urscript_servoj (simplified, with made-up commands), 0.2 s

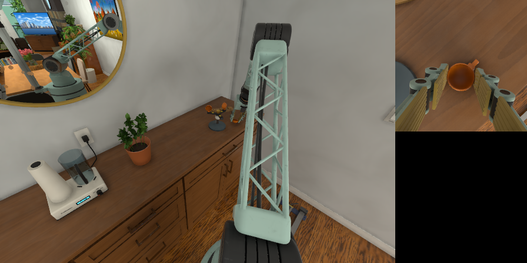R joints 59 57 80 -156 -24 -29, 621 -860 47, 32 -21 -92, -75 -65 -12, 48. Torso joints 250. Camera 42 149 778, 56 -56 -61, -70 -71 0
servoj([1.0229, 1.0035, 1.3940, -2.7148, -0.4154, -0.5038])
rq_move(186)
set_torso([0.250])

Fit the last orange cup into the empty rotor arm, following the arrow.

servoj([1.0368, 0.9862, 1.3748, -2.6719, -0.4891, -0.4596])
rq_move(200)
